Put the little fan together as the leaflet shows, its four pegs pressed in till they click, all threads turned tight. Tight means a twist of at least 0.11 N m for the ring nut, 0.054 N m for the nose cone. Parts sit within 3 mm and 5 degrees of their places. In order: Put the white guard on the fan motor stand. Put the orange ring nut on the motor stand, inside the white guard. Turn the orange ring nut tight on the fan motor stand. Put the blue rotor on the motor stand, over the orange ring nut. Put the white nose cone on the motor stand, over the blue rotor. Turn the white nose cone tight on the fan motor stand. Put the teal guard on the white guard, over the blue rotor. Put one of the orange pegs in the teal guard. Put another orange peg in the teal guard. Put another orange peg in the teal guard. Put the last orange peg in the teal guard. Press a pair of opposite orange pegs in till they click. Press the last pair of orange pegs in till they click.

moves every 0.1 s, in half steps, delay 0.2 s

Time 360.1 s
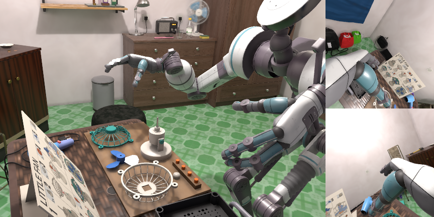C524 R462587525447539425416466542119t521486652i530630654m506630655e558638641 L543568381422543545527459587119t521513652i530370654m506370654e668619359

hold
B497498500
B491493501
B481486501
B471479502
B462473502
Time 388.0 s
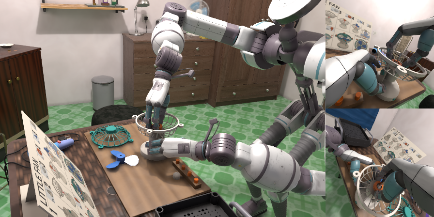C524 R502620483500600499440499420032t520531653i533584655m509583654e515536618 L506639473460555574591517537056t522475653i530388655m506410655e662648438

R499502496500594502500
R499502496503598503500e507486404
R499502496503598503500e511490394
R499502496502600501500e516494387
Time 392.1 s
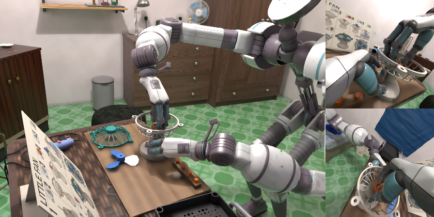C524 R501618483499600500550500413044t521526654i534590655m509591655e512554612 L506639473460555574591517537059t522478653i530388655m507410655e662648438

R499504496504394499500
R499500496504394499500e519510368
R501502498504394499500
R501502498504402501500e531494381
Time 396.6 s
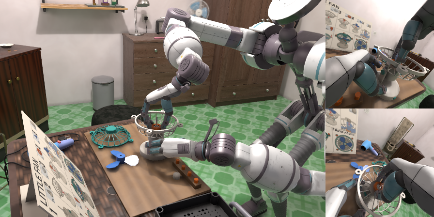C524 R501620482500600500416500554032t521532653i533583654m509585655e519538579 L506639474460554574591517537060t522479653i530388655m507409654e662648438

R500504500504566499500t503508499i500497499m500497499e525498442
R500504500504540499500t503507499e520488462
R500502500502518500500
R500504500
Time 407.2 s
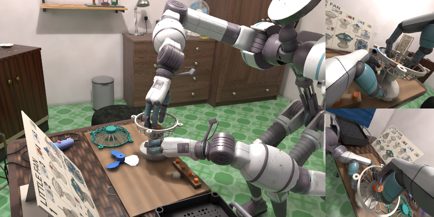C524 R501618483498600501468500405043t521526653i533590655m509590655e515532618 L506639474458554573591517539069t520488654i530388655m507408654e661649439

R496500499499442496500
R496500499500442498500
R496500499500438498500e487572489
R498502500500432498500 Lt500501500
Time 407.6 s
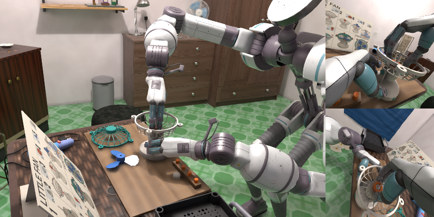C524 R501618483499600501503501400043t521526653i533590655m509590655e513542619 L506639474459555573591517539070t520488654i530388655m508408654e661650438

R500502498501426498500e492560452
R500506498501416498500
R497500497501404498500e499544405 Lt500501500
R498504499502396500500
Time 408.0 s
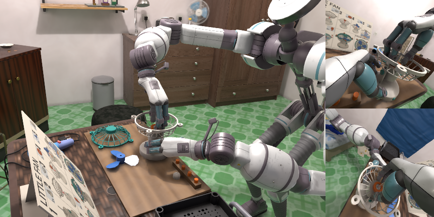C524 R501618483499600500553500415043t521526653i533590655m509590655e512555612 L505639474458555573591517539070t519489654i530388655m507408654e661649439

R499500496502394500500e512518373
R501500498504394499500
R501498498504394501500e527498368
R500500498504404501500
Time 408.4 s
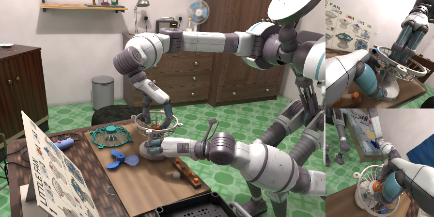C524 R500619483500600498596500473043t521526653i533590655m509590655e514560589 L505639474458555573591518539071t519489654i530388655m508408654e661649439

R500498498504424501500e527486409 L500506500501500498500
R500500498506452501500
R500498498504478501500
hold
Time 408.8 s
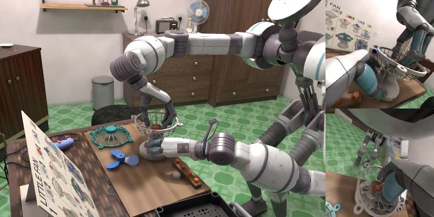C524 R501618483501600499596499526043t521526653i533590655m509590655e519559572 L505639474458554573591517539071t519489654i530388655m508408654e661649439

R499502502
hold
hold
hold
R498506499t501504500i500496500m500497500
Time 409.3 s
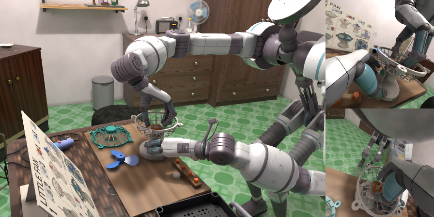C524 R501618483501600500596499529043t521526653i533590655m509590655e519559571 L505639474458554573590517539071t519489654i530388655m508408654e661649439

R498510499500502502500t501505500i500495500m500495500
R498510499t500505500i500495500
R498506500500506500500t500504500i500494500m500495500
R498502500500522500500t500503500m500496500
R498502500500542500500t500499500i500499500m501500500
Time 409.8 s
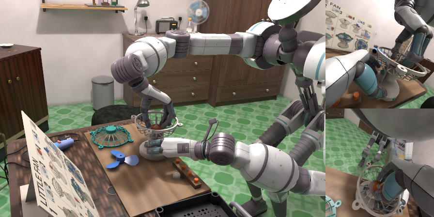C524 R500620483500600500596500528034t521531653i533585655m509585655e519560571 L505639474458554573590517539071t519489654i530388655m508408654e661649439

R498502500500566500500t500502499i500498499m500499499e478504569
R498504500498586500500t500504499m500498499
R499502502498596500500e473498616
R499502502496598499500i499496499m500497499
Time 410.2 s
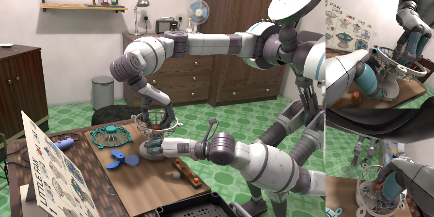C524 R500620483499600502600501494031t521532653i534583655m509584654e515561583 L505639474458554573590517539071t519489654i530388655m508408654e661650439

R499502502496598499500e484484619
R499502502496598499500
R498502500496596501500e497464604 Lm500501500
R498502500496592501500t501503500 Lm500501500
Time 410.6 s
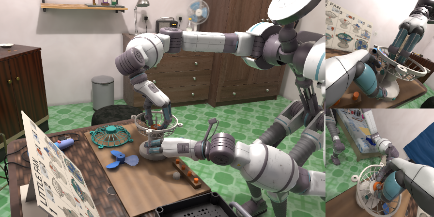C524 R501620483499600502567502426029t521533653i534583654m509583654e512557605 L506639474458554573590517539071t519489654i530388655m508408654e661649439

R498502500496582501500m500498500e507438562 Lm500501500
R498502500496572499500 Lm499500500
R499502502496568501500
R500504502496564501500t500505499i500497500m500498500e515422509
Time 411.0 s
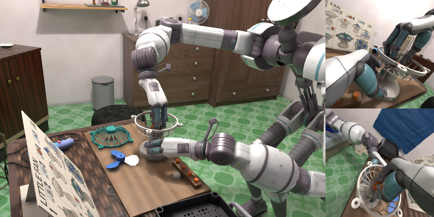C524 R501620483500600502521502402029t522533653i533582654m509583654e513546617 L506639474458554573591517539071t519489654i530388655m508408654e661649439

R500504500499560502500
R500504500500556500500t500504499e513446493
R500506500500560500500e501494498 Lm500501500
R500506500500566502500m500498499e492530494
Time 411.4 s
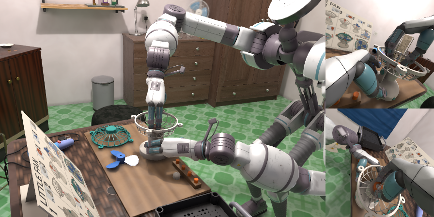C524 R501620483500600501472501404027t521534653i534581655m509582654e515532618 L506639474458554573591517539071t519489654i530388655m508407654e661649439

R498504500500572502500 Lm500501500
R500506500500580502500
R500504498500588502500
R500504498501596504500
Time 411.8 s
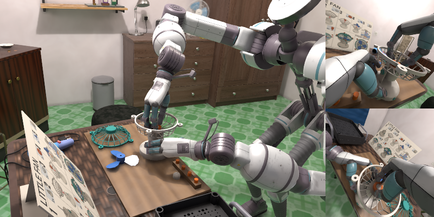C524 R501620483501600500435501424027t521535653i534581655m509582654e515535615 L505639474458554573591517539071t519489654i530388655m508408653e661649439

R500506498502598501500e509490401
R500504498502598501500
R500504498502598501500t502504499i499497499m500498500e516496391
R500504498502598501500
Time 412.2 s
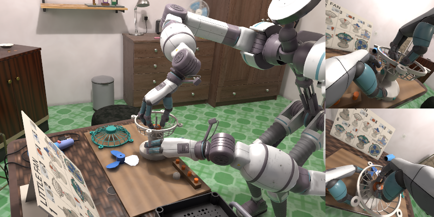C524 R501620483501600500402501480027t521534653i534581655m509581654e516534598 L506639474458554573591517539071t519489654i530388655m508407653e661649439

R500504498504598501500e520514396
R500506498504598501500
R499504496504598501500e521528410
R500506498502584501500e522514422
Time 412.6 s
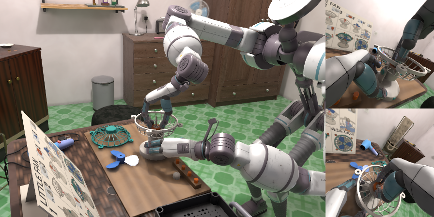C524 R501620483500600499412501547025t521535652i533580654m509581654e519537579 L505639474458554573591517539071t519489654i530388655m508408653e661649439

R500506498502566501500e528486438
R500504498502540500500e523476457
hold
R500504498502504500500
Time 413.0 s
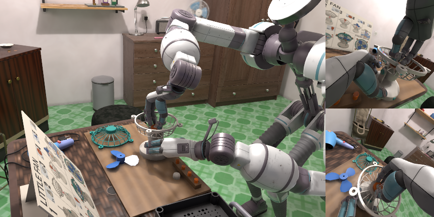C524 R501620483499600500449500586024t521536652i533580654m509581654e524536568 L505639474458554573591517539071t519489654i530388655m508407653e661649439

hold
hold
Rt501502500i500499500
R500504498500496500500t500499501i500502501m500501500
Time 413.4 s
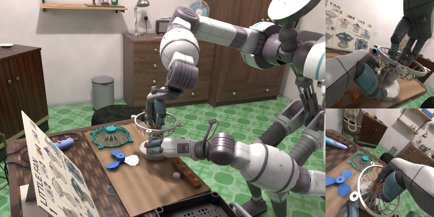C524 R501620483499600501452499588024t521536652i533580654m509581654e524535567 L506639474458554573591517539071t519489654i530388655m508407654e661649439

R500500498500478498500t500493501i500508500m500506500
R500498500500456498500t500490501i500510500m500508500
R500494500500428500500t500490501m500508500e489470548
R500492500500408500500t500495500m500504500
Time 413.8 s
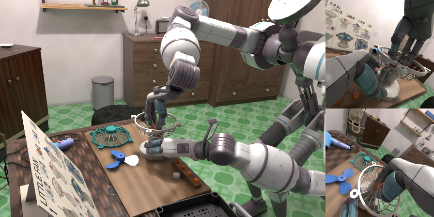C524 R501620483500600501440500580036t521530653i533586654m509587654e523534570 L505639474458554573591517539071t519489654i530388655m508408653e661649439

R500492502500398500500e484464584
R501496504500396500500e482472595
R501500504500394500500
R500500502500394498500e480498612
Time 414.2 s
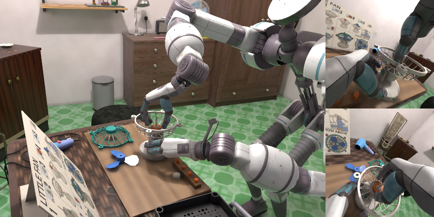C524 R501618483499600501403499525045t521526653i533590654m509590654e520527585 L505639474458554573591517539071t519489654i530388655m508407654e661649439

R499500502500394498500 Lm500501500
R499500502498396499500e486514604 Lm499500500
R499502502498404499500 Lm499500500
R499498502497412497500e497506571 Lm499500500
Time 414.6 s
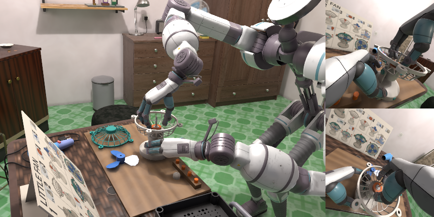C524 R501619483499600502412500453045t521525653i533590654m509591654e517528606 L505639474458554573591517539071t519489654i530388655m508407653e661649439

R498500500497422497500e500500549 Lm500501500
R496498499498430499500 Lm500500501
R496500501498436499500
R496502501500440498500
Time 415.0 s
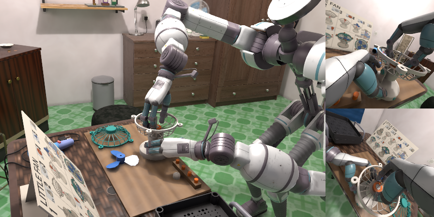C524 R501619483499600501456501410045t521525653i533590654m509591654e516529616 L506639474458554573591517539071t519489654i530388655m508407654e661649439

R498500500500440498500
R498500499500440498500e483590514
R498500499500440498500e481618507
R498504500501438496500e484636494 L499504502
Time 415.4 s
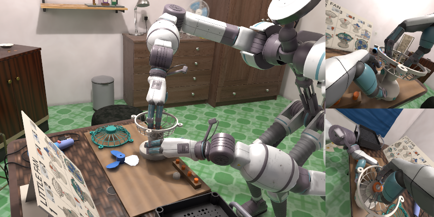C524 R501618483498600501497501400045t521525653i533590654m509591654e514540620 L506639474458554573591517539071t519489654i530388655m508407654e661649439

R496502501501430498500e490636469
R498504500501422498500e497632447
R498500499501412498500
R500504498501406498500
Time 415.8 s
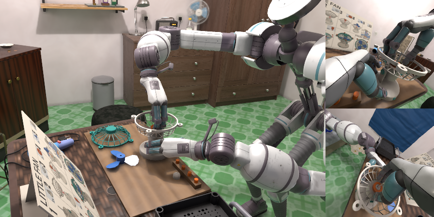C524 R501618483499600500546501411045t521525653i533590654m509591654e511567615 L505639474458555573590517539071t519489654i530388655m508407654e661649439

R499500496501414498500
R501500498502432500500
R500498498502458500500
hold
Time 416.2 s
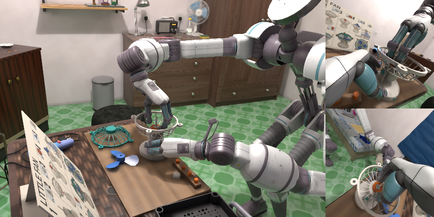C524 R500619483500600499584500445045t521525653i533590654m509591654e513574598 L505639474458554573590517539071t519489654i530388655m509407654e661649439

R500500500504496499500
hold
hold
hold
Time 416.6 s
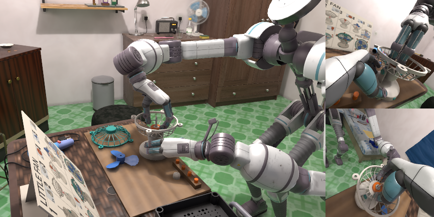C524 R501619483500600500588500452045t521525653i533590654m509591654e513574595 L505639474458554573590517539071t519489654i530388655m508407654e661649439

R498506500t500503500i500498500m500498500
R498510500t500507500i500495500m500494500
R498510500500502500500t500510500i500492500m500491500
R498506500500506500500t500504500i500496500m500495500
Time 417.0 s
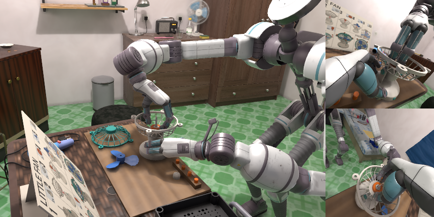C524 R500620483500600501588500452040t521528653i533588654m509588654e513574595 L506639474458554573590517539071t519489654i530388655m508407654e661649439

R500504502500524500500t500503500i500496500m500495500e495496528
R500502502500544502500i500499500m500498500
R499502502500570502500t501505499i500498500m500498499
R499504502500588500500t501506499i500497500m500497499e494488594
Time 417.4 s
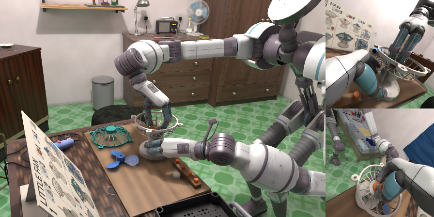C524 R500620483499600502576502434030t521533653i533583655m509583655e513573600 L506639474458554573590517539072t519489654i530388655m508407654e661649439

R499502502498592500500i500497499e496468594
R500502502496586501500t501505499m500496499e497454581
R500504502496580501500
R500504502496574501500
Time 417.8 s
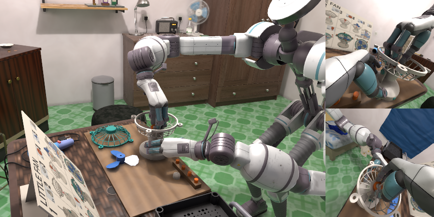C524 R501620483500600502523502403027t521535653i534582654m509582654e512568616 L506639474458554573590517539072t519489654i530388655m508407654e662649439

R500504500498572500500
R500504500498570500500e502452518
R500504500498572500500
R500504500499572502500e502462489
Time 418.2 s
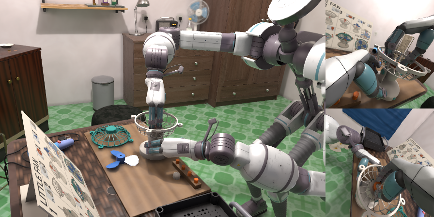C524 R501620483500600501473501404027t521535653i534582654m509582654e512560622 L506639474458554573590517539072t519489654i530388655m508407654e661650439

R500504500500576502500
R502504500500582502500
R502506500500590502500e498490443
R500506498500598502500
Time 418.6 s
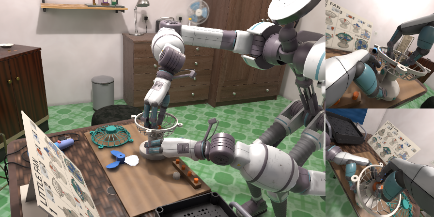C524 R501620483501600501432501426025t521536652i534581654m509582654e512554618 L506639474458554573591517539072t519489654i530388655m508407654e661649439

R500506498502604501500i500499500e503492403
R501506498502606501500t501502500e508494389
R501506498503606503500
R501508496503606503500e520486380
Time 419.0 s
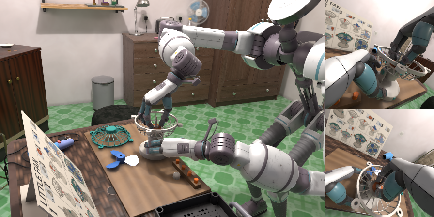C524 R501620484501600500400501497022t519539652i534580654m509581654e512553602 L506639474458554573591517539072t519489654i530388655m508407654e661649439

R501508496504606501500t502502500i500499500m500497499e532442377
R501508496504606501500e544410376
R499508496503600503500t503499500e542436395
R497506497503582503500t504499501e535460417
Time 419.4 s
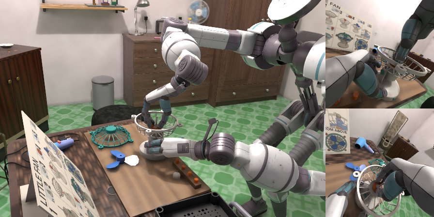C524 R501620483501600500424500565018t519542651i534579654m509581654e518543580 L506639474458554573590517539072t519489654i530388655m508406654e661649439

R498508499502560500500t503500500e530470439
R500508500502534500500t502498501
Rt503499501
Rt502500500
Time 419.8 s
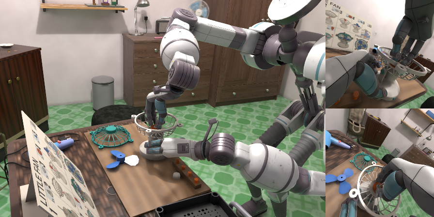C524 R501620483500600500452500588019t520541651i534579654m509581654e524536568 L506639474458554573591517539072t519489654i530388655m508406654e661649439

Rt502501500i499499500m499496499
Rt502502500m499495499
Rt502503500i500498500
R500506498m500495498
R498504499t502498500i500502500m500499499
R498500499502496500500t502490501i500508500m501505499
R498500499500484500500t501486502i500511501m501508500
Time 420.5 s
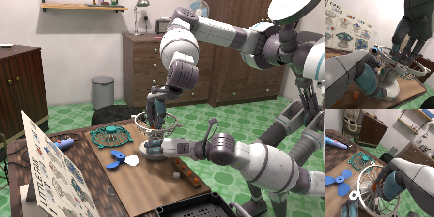C524 R501620483500600501452499588018t520541652i533578654m509581655e524536567 L506639474458554573591517539072t519489654i530388655m508406654e661649439

R500500498500466500500t501486502m500508501
R500500500500444500500t500493501e493474537
R500498502500430500500
R500498502500424500500e487472563
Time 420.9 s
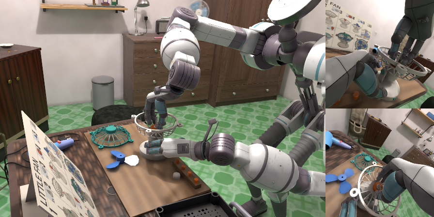C524 R501620483500600501433499575042t521527653i533589655m509589655e523534571 L505639474458554573591517539072t519489654i530388655m509407654e661649439

R500502502500426500500
R500500500500438500500e489482556
R500502500498454499500
R500504500498476499500
